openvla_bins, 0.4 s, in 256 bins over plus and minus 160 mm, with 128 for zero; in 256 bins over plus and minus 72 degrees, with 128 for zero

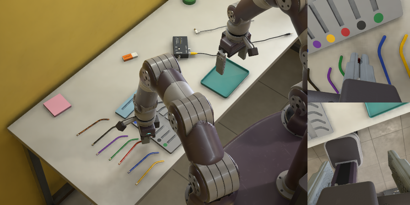R 257 -134 1703, -1 61 79, 76 -51 40, 94. L -30 127 1789, -1 59 81, 23 79 -57, 5. Camera 1546, 1 -61 -80

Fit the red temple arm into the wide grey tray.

128 128 128 128 128 128 255 174 90 147 129 132 132 0
